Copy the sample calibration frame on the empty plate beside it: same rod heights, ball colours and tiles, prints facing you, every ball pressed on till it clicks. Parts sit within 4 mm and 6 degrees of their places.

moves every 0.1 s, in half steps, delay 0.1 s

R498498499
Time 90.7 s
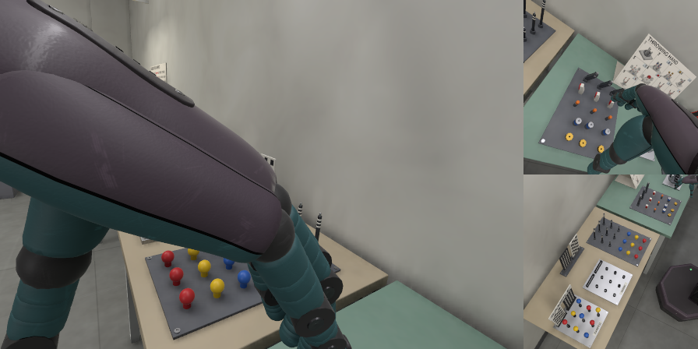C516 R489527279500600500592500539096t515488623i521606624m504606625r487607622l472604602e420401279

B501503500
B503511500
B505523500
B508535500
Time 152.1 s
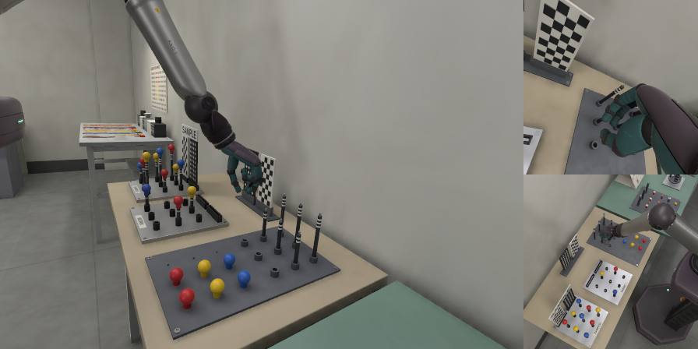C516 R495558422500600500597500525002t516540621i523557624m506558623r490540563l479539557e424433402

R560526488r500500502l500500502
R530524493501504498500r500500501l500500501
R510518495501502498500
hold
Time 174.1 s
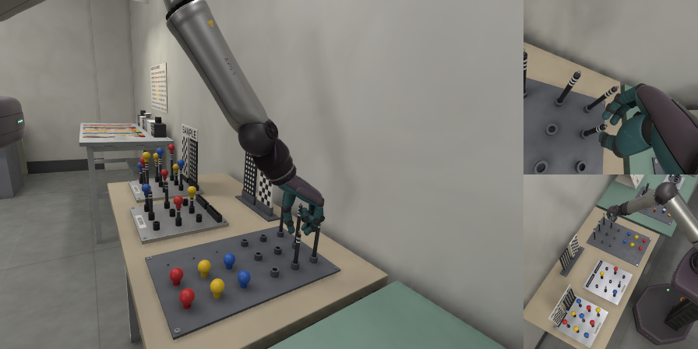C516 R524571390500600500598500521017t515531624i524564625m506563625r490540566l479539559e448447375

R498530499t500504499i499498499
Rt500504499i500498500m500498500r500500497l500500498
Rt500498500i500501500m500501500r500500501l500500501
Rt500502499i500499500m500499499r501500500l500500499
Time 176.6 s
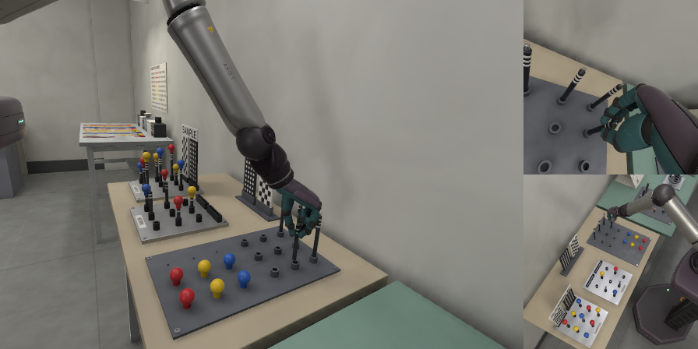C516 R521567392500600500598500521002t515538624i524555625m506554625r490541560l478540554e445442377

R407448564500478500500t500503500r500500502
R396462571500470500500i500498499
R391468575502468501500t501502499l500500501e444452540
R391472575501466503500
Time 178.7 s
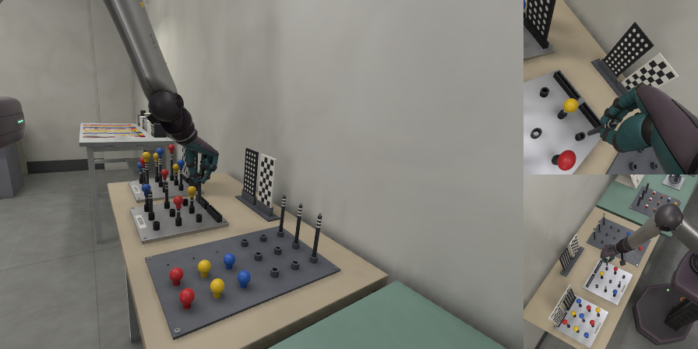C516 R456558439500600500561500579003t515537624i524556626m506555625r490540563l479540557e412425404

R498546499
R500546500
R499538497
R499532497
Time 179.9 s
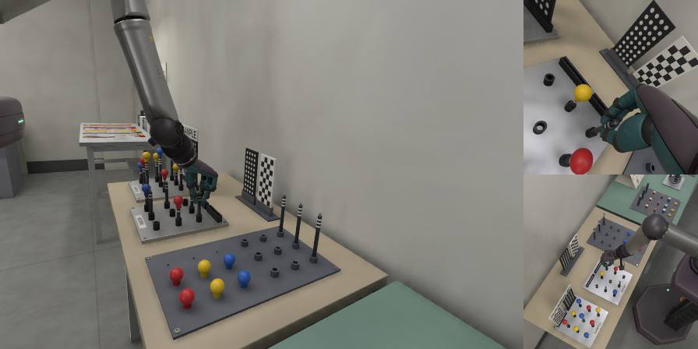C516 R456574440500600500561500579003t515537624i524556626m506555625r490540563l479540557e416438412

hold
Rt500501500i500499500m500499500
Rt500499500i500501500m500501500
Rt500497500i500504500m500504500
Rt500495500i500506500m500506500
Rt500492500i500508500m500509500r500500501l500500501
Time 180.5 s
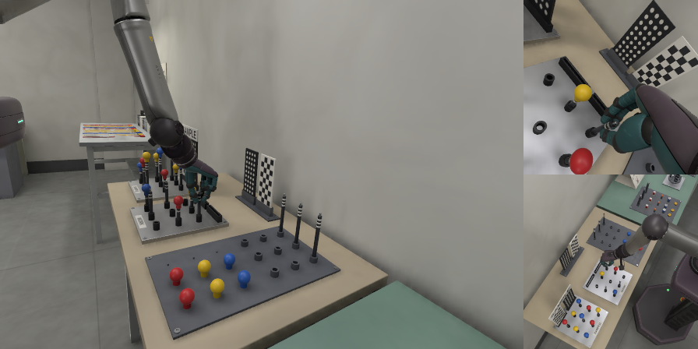C516 R456574440500600500561500579008t515535625i524559626m506558625r490540563l479540557e416438412

Rt500495500i500505500m500506500r500500502
Rt500498500l500500501
Rr500500502l500500501
hold
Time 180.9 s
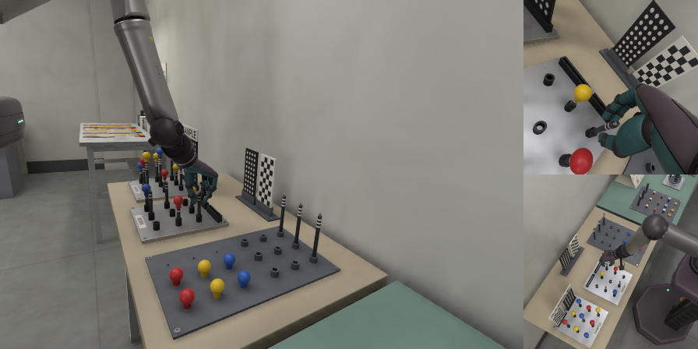C516 R456574440500600500561500579018t515530625i524564626m506564625r490540565l478540558e416438413

Rl501499501
hold
R499494497
R499480497
R499460494t500495500i500505500m500505500
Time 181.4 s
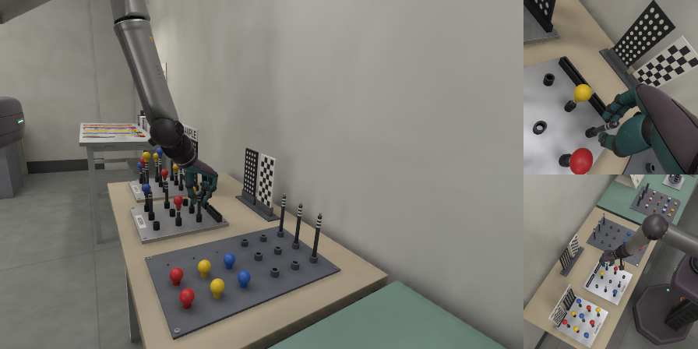C516 R456574440500600500561500579018t515530625i524564626m506564625r491540566l479539559e416438412

R503442481t500491500i500509500m500509500
R509434460500502500500
R519448429500514500500e501454458
R527470401500526500500e505472470
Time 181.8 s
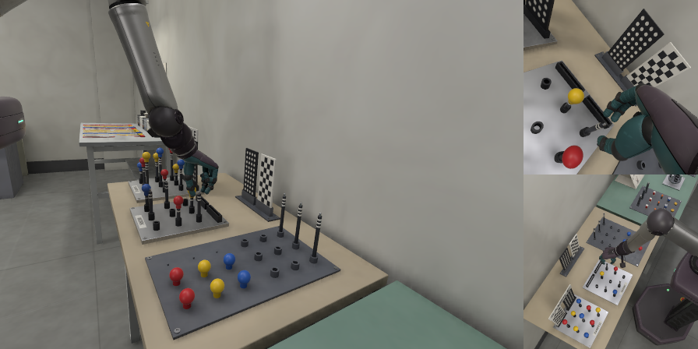C516 R457564436500600500562500579034t515522625i524572626m506572626r491540566l479539559e415428405

R531494384500534500500t500499500e512494484
R532506378500538500500e523506486
R532514378500538500500e529514488
R531518377500540500500e536520488
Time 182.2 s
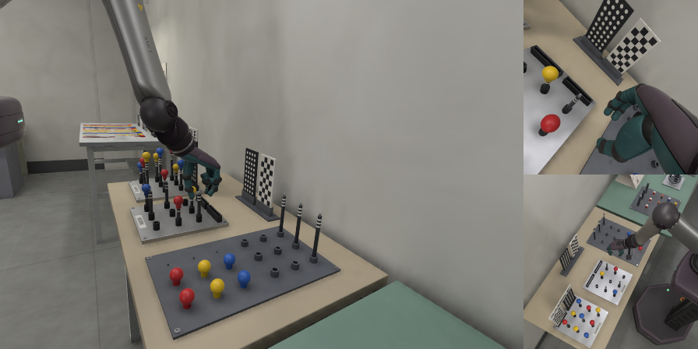C516 R462563417500600500576500565036t515521625i524573626m506573626r491540566l479539559e418428402

R531524380500540500500e541528488
R531528380500540500500e546534487
R530534382500538500500
R530538386500538500500
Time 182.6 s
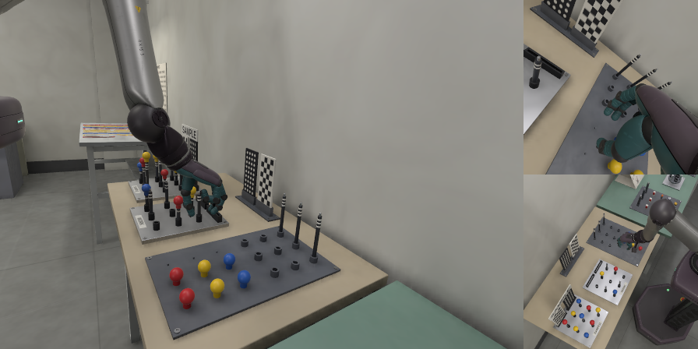C516 R468567397500600500589500546036t515521625i524573626m506573626r491540566l479539559e426433399

R526540400500540500500
R522542421500538500500
R511538450498526499500
R504530474
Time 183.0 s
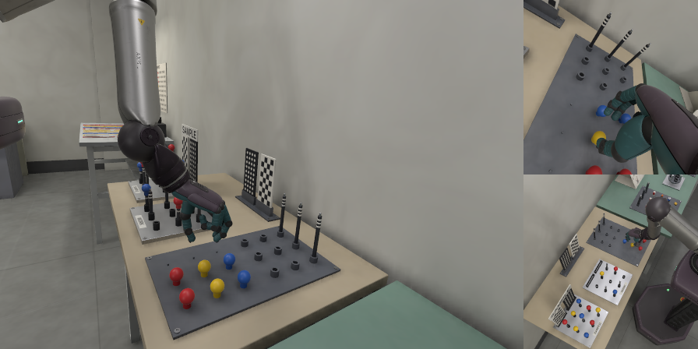C516 R472574381500600501597500524036t515521625i524573626m506573626r491540566l479539559e434441397

R501518491
hold
hold
hold
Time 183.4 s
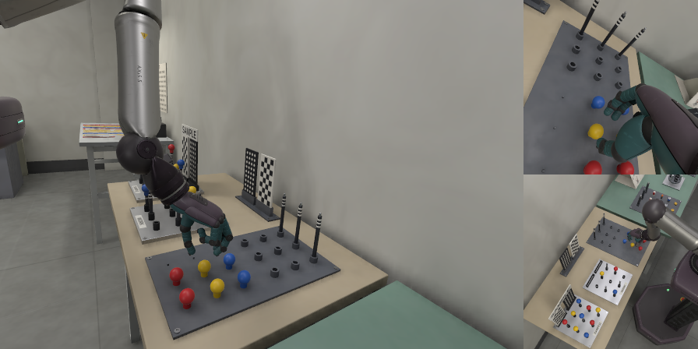C516 R473578379500600500598500521036t515521625i524573626m506573626r491540566l479539559e435444398

R498522496
R498542496t500502500i500498500m500499500
R498552496m500498500
R498544499e513550513
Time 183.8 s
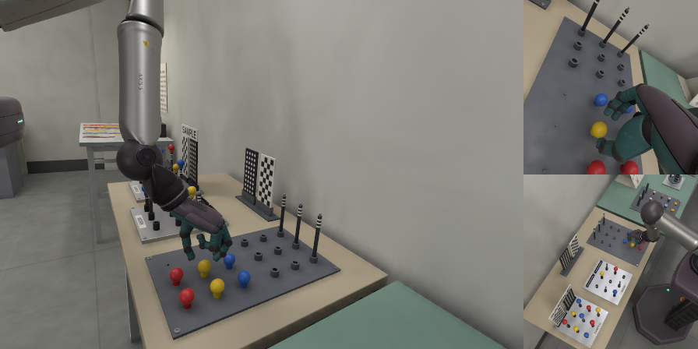C516 R473583379500600500598500521034t515522625i524571626m506572626r491540566l479539559e437450400

R498526499e505532510
R498512499e503516507
Re501506503
Rt500505500i500493500m500495500
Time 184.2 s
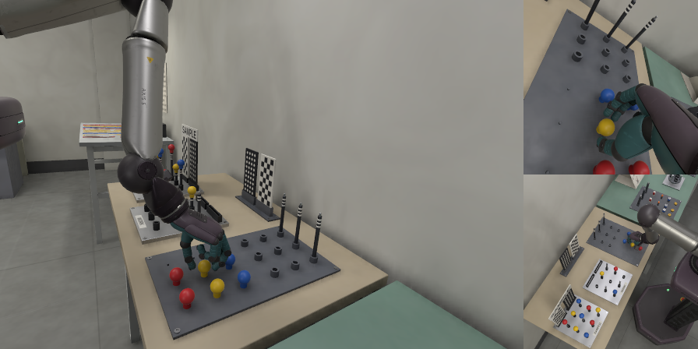C516 R473587379500600500598500521032t515523625i524571626m506571625r491540566l479539559e438454401

hold
Rt500505500i500493500m500494500
Rt500505500i500493500m500494500
Rt500500499i500498499
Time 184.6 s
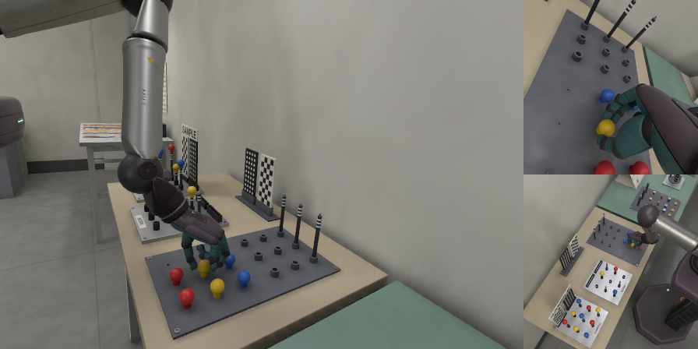C516 R473587379500600500598500521023t515527625i524564626m506565626r491540566l479539559e437454401

Rt500510497i499494498m500496498
Rt501520494i498490496m499493496r500500497l500500498
Rt503528490i498487495m499489494
Rl501500497
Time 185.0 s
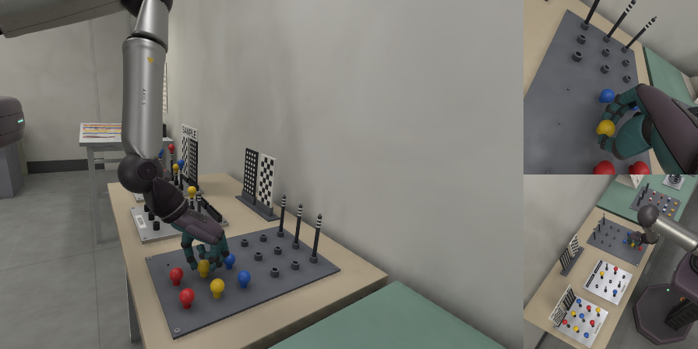C516 R473587379500600500598500521020t515528624i524563625m506564625r491540564l479539558e437454401

Rt503526491i498487496r499500497l501500497
hold
Rm500488495r500500497l500500498
Ri498486495r500501497l500500498
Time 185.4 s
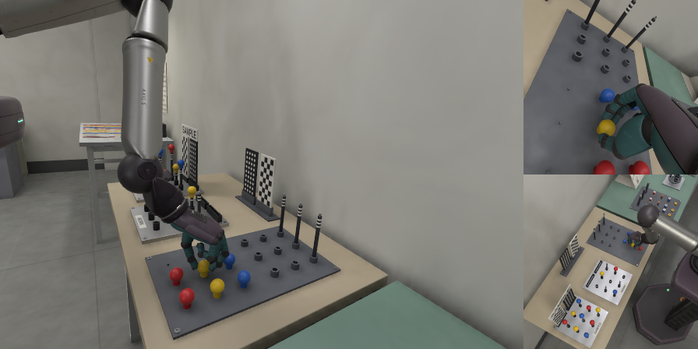C516 R473587379500600500598500521019t515529624i524563626m506564625r490540561l479539555e437454401

hold
R499496497r500501497l500501498
R498478499
R496458502
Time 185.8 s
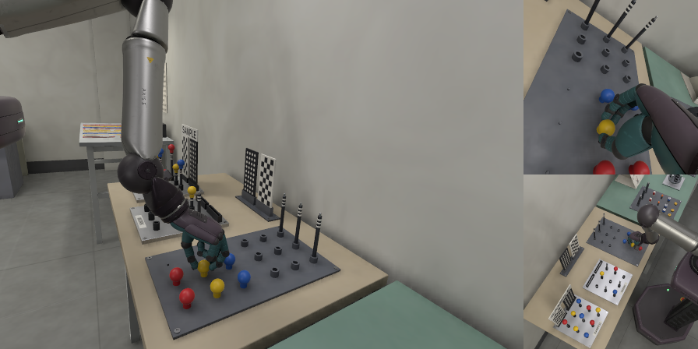C516 R473586379500600500598500521019t515529624i525562625m506564625r490541558l479540553e437453401

R486436522r499501499l500501499
R471424546
R457422572502490501500
R443428589502482501500r500501499l500501499
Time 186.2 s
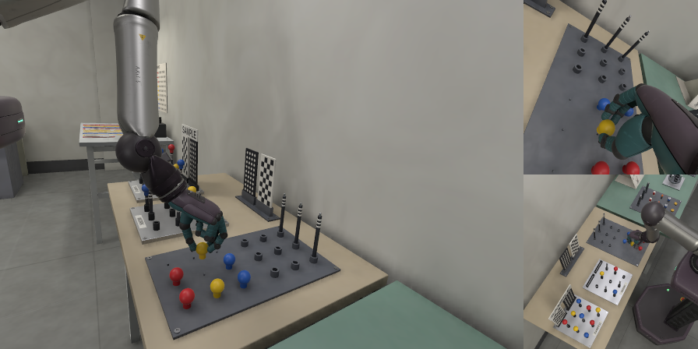C516 R469574385500600500597500522019t515529624i525562625m506564625r490542557l478541552e429440402

R438438601500474500500e410434530
R434446607500472500500e406444533
R433454609500470500500e406450528
R432458611500470500500
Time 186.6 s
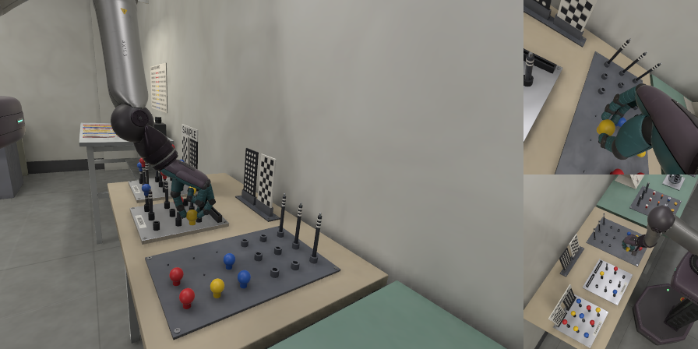C516 R458564404500600500593500537019t515529624i525562625m506564625r490542556l478542551e413430408

R432460611500470500500
R432462611500470500500
R432466611502470501500
R431470612502470501500
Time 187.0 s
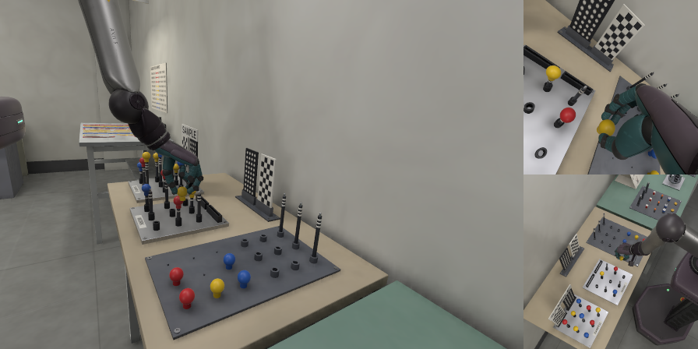C516 R447558423500600500585500553019t515529624i525562625m506564625r490542556l478542551e399423410

R430472614502470501500
R430476614500472500500
R430480614500472500500
R431484612500472500500t504526491i497486495r500501500
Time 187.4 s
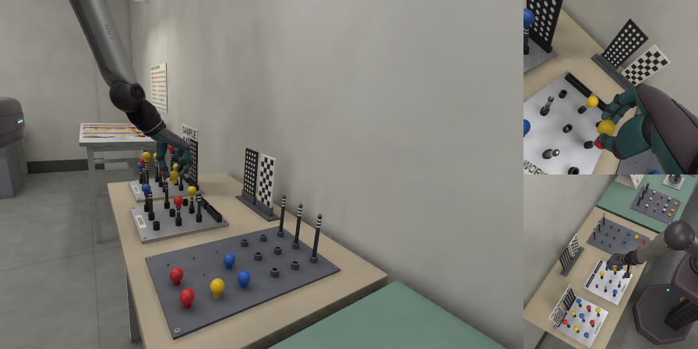C516 R435554443500600500574500567019t515529624i525562625m506564625r490542556l478542551e388420411

R438492601502470501500
R447502583502472501500
R466512554502480501500
R479518529
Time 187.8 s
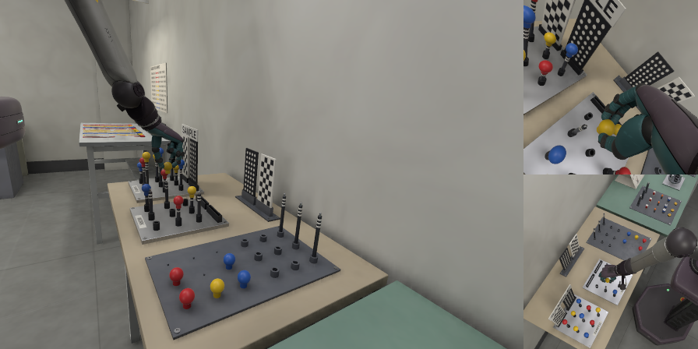C516 R426554459500600500562500578019t516529624i525562625m506564625r490543556l478542551e384422413

R492514509
hold
hold
R499498497
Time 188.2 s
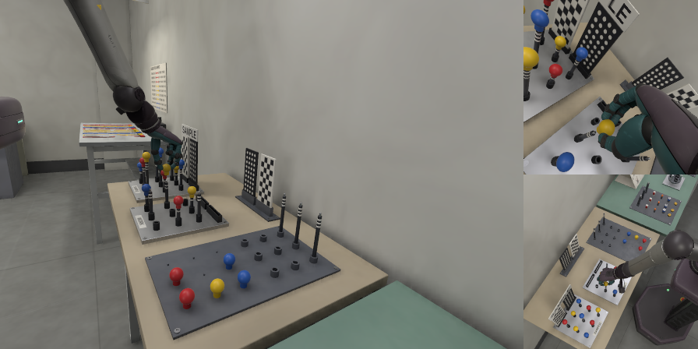C516 R425556460500600500561500579019t516529624i525562625m506564625r490543556l478542551e384423415

hold
R499500497
R498514496e488514516
R498526496e489526524
R498532496e493530526
R499526497e500524519
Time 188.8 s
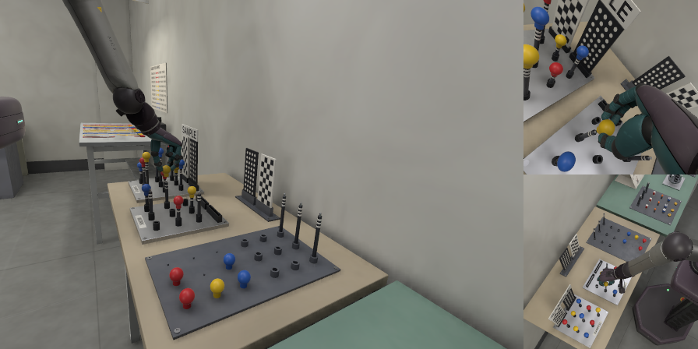C516 R425559460499600500561500579019t516529624i525562625m506564625r490543556l478542551e383426418

R499516497e500514512
Re498506506
hold
hold
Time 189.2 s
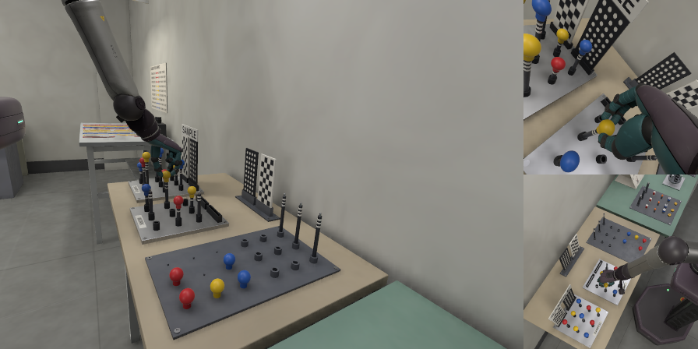C516 R425562460500600500561500579019t516529624i525562625m506564625r490543556l478542551e383428419

R499506497
R499514497
R499518497
R498520496498500499500
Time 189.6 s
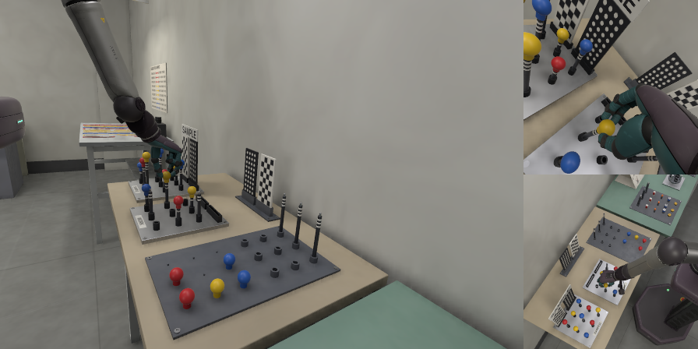C516 R425563461500600501561499579019t516529624i525562625m506564625r490543556l478542551e384429420

hold
R497518493
Rt502526491i497487496
hold
hold
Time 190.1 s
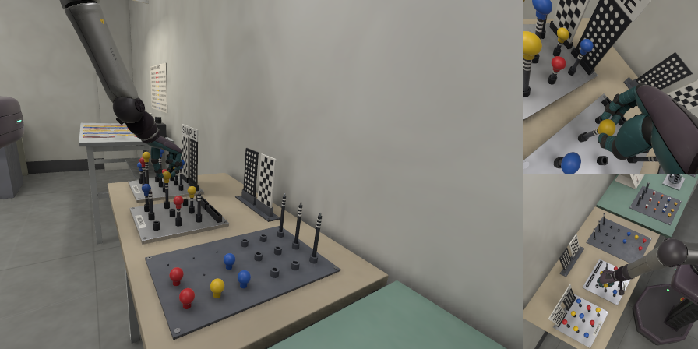C516 R425563461500600501561499579019t515529624i524562625m506564624r490543556l478542551e383430420

R499506494t501513496i499493498m500494498
R499498494t501500500i501500500m500499500
R499496494t500498500i500502500m500502500
R499496494t500496500i500504500m500504500
Rt500493500i500511500m500509500r500499502l500499501
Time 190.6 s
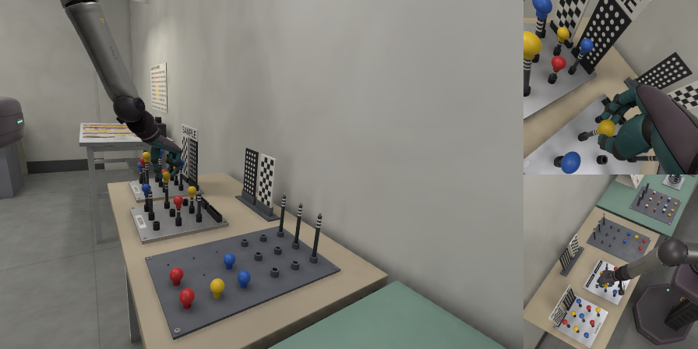C516 R425563460500600500561500579023t515526624i525564626m506565625r490543556l478542551e383429420

R498492496t500493500i499510499m500509500r500500504l501497503
R500476496t500496500i499507500m500505500r500499504l500499504
R501458491t500499500i499502500r500497504l501499503
R513446465t500501500r500497504l500501504
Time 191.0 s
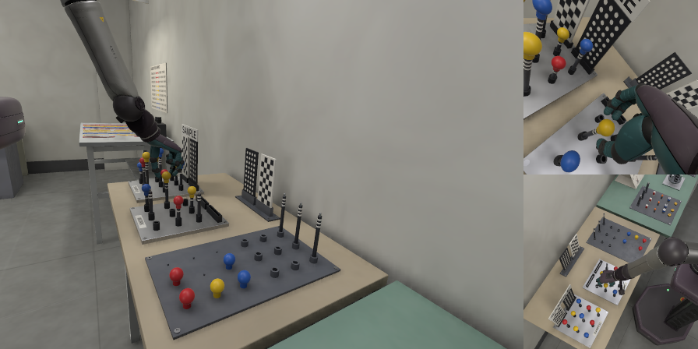C516 R425561460500600500561500579039t515520624i524574625m506574625r490542560l478540554e383427418

R524448432500502500500i500499500r500499504l501499505
R538464399500510500500r500500504
R546484382500518500500r500500502
R549502375500526500500r500500502
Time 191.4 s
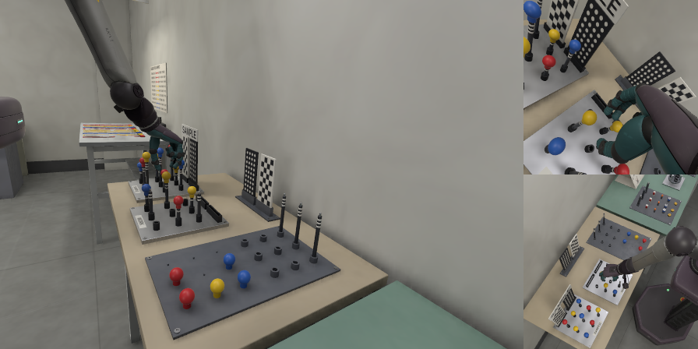C516 R429553449500600500564500577037t515521624i524573625m506573625r490540565l479539559e388419409

R550512373500528500500
R549518370500530500500
R549522370500530500500
R548526372500530500500
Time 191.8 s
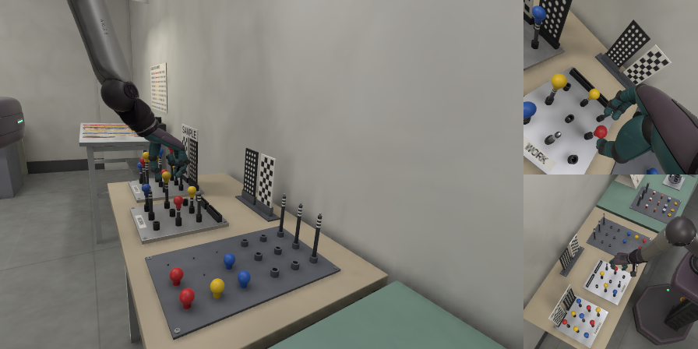C516 R438555427500600500575500566037t515521624i524573625m506573625r490540566l479539559e397420407

R547530374500530500500
R549534375500530500500e578540497
R549536375500528500500e584546494
R549538375500528500500e587552489
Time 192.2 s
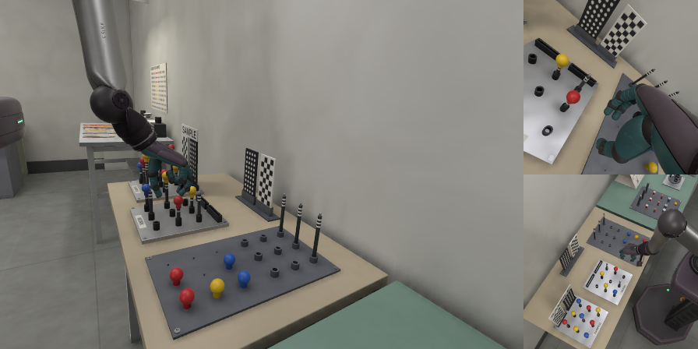C516 R446561406500600500586500551037t515521624i524573625m506573625r490540566l479539559e410426406

R547540374500528500500
R546544375500530500500
R545548381500530500500
R539550397500530500500
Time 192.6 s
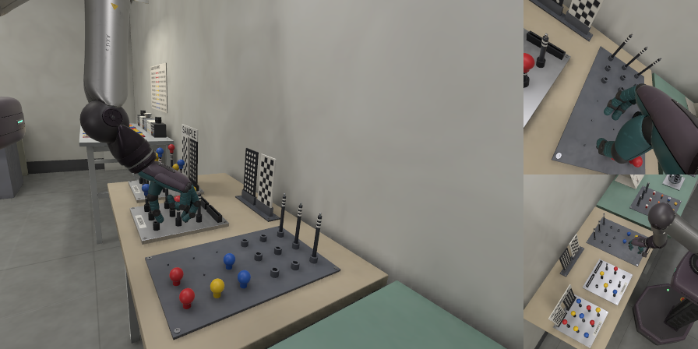C516 R455568385500600500593500536037t515521624i524573625m506573625r490540566l479539559e426436401

R532548416500528500500
R519540444500520500500
R510532469
R503520488
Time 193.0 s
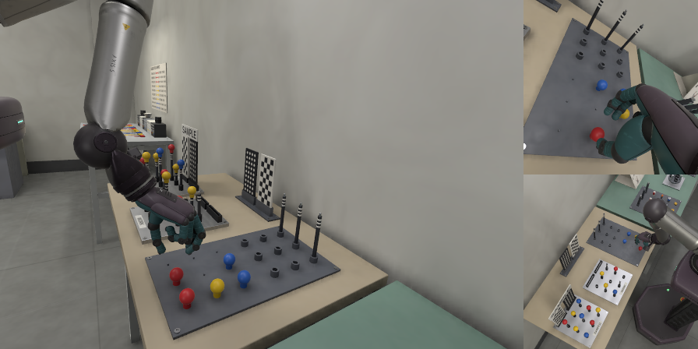C516 R460576371499600501598500521037t515521624i524573625m506573625r490540566l479539559e436445397

hold
hold
hold
R497520498e504528517
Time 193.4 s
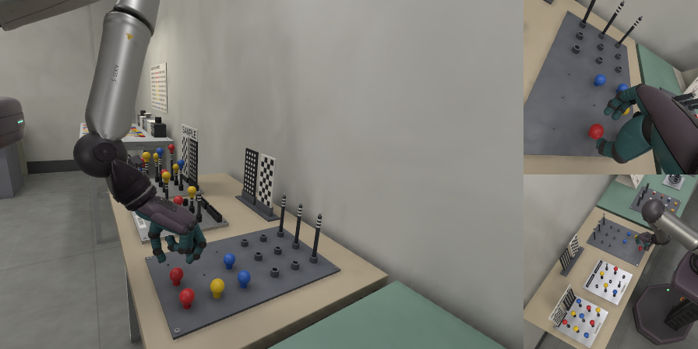C516 R460578371500600500598500521037t515521624i524573625m506573625r490540566l479539559e436447398

R497542498e513552517
R497552498t500507499i499496499m500498500r500500499
R498546499t500502500i500498500r499500500
R499526497t500509498i499495499m500496499r500500499l500500499
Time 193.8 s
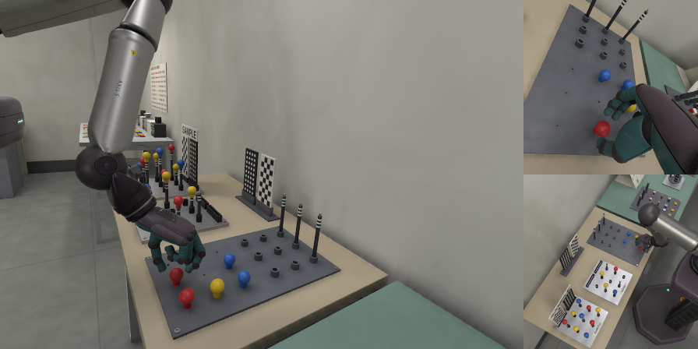C516 R460585371499600500598500521032t515524624i524570625m506572625r490540566l479539559e439455400

Rt500498500i500501500m500501500r500500501l500500501
Rt500507499i500497500m500497500r500500499l500500499
R498500499t500500501i500497501m500497501r500500501l500500501
Ri500497501
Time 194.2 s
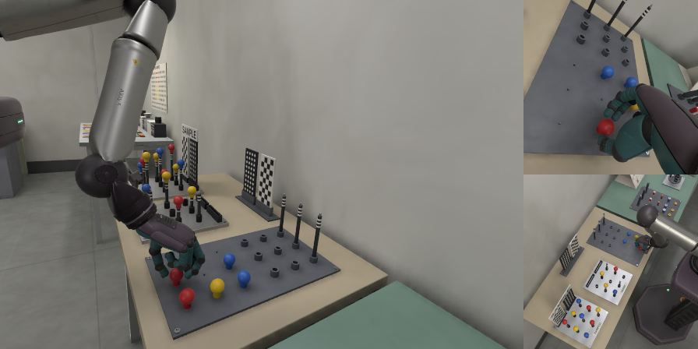C516 R460587371500600500598500521025t515528623i524568625m506569625r490540565l479539559e439457400

Rt500501501i500496500m500496500
Rt500503501i500494500m500495500
hold
Rt500504499i500498499m500499499l500500499
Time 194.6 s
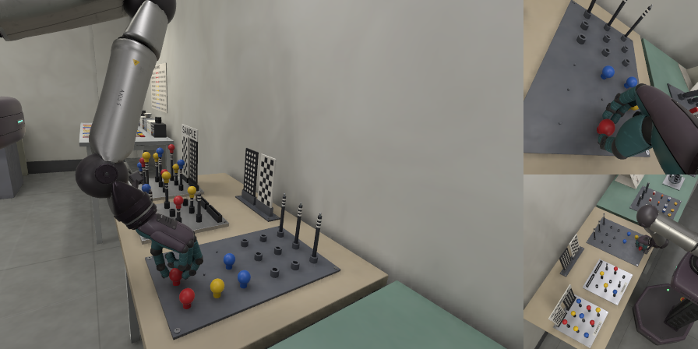C516 R460587371500600500598500521022t515527625i524564626m506565625r490540566l478539560e439457400

Rt501514496i499495498m500496498r500500497l501500498
Rt502524491i498490496m500491496l501500497
Rt503525491i498488496m500489496r500500497
Rt503525491i498486495m500487495r500500497l501500497
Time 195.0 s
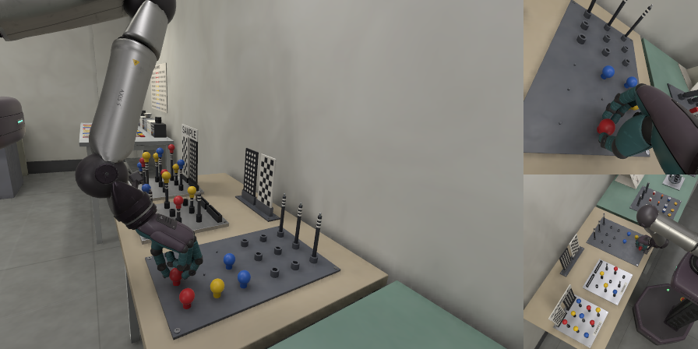C516 R460587371500600500598500521020t515530624i524565625m506566625r490540564l479539557e439457400

Rt502523491r500500497
Rr500500497l501501498
Rt503524491i498487496r500500497l500500498
hold
R499496497r500501497l500500498
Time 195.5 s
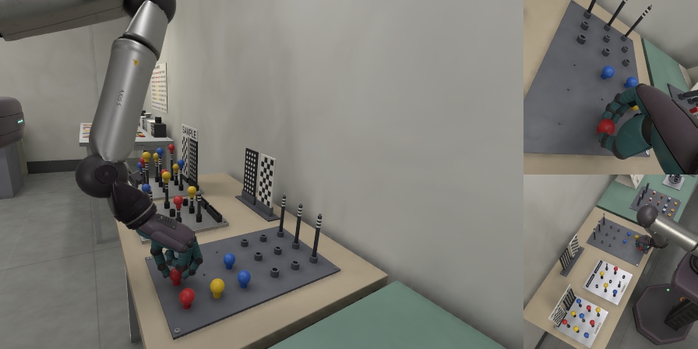C516 R460587371500600500598500521019t515530624i524564625m507565625r490540560l479539554e439457400

R498480499
R496460502
R485442524r500501498l500501499
R470434547500498500500
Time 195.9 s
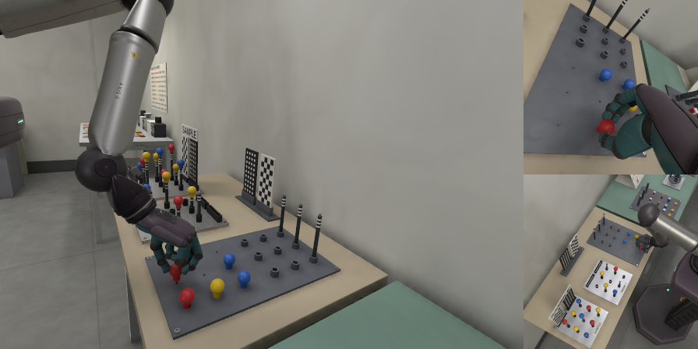C516 R459581372500600500598500521019t515530624i524564625m507565625r490541558l479540553e437451400

R456432574500488500500
R444436588500478500500r499501499l500501499
R442442596500470500500e408430536
R441446597500468500500e405434530
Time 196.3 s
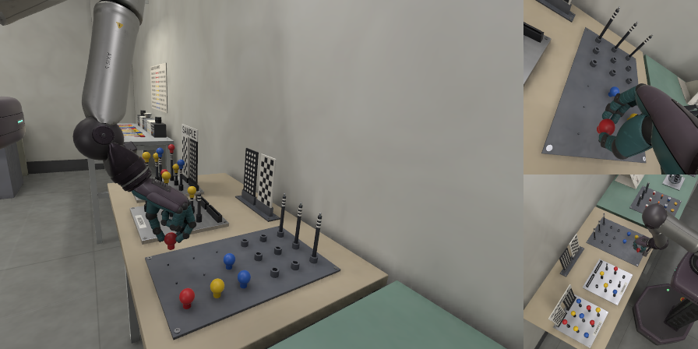C516 R451570386500600500595500531019t515530624i524564625m507565625r490542556l478541551e423437406

R439450599500466500500
R438452601500466500500
R436456601500466500500
R437458602500466500500
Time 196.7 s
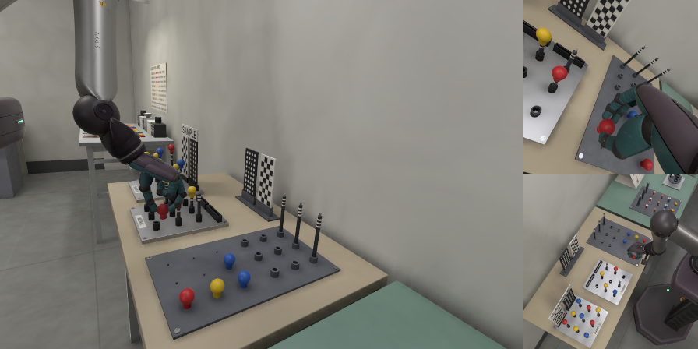C516 R441562403500600500587500549019t515530624i524564625m507565625r490542556l478541551e407427409

R436460604502466501500
R436462604502466501500
R436466604502468501500
R437472602500468500500
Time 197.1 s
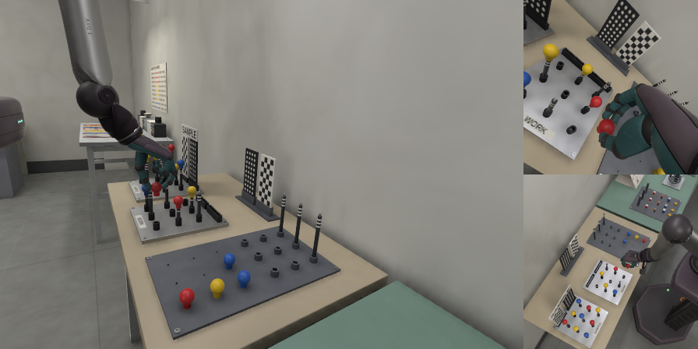C516 R430556422500600500576500565019t515530624i524564625m507565625r490542556l478541551e394419407

R443482594500466500500
R452494579502468501500e467498507
R468506551502478501500e485510516
R481516526e493518522
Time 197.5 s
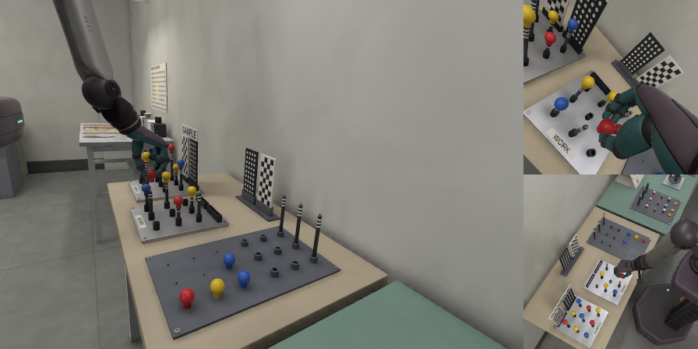C516 R422554436500600500563500578019t515530624i524564625m507565625r490542556l478541551e387417408

Re499516516
R497508501
hold
hold
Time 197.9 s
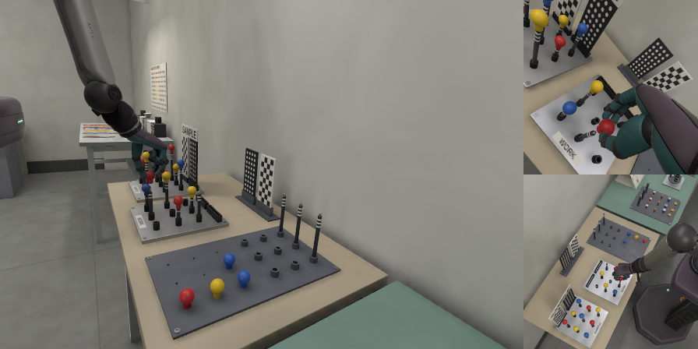C516 R421556438499600500562500579019t515530624i524564625m507565625r490542556l478541551e387419410

hold
R498512496
R498526496
R496532495
R498528496
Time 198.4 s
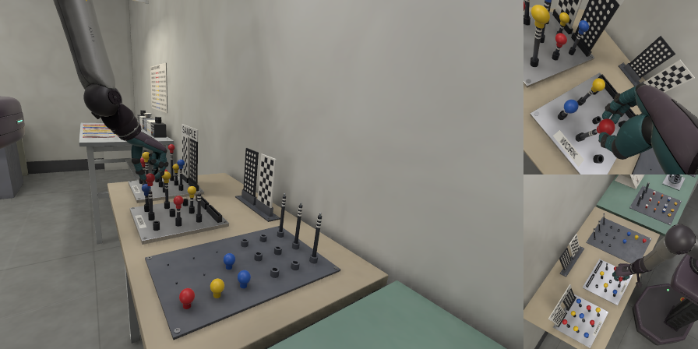C516 R421560438499600500562500579019t515530624i524564625m507565625r490542556l478541551e388422413

Rt504525491r500501500
R499506497501500498500
hold
hold
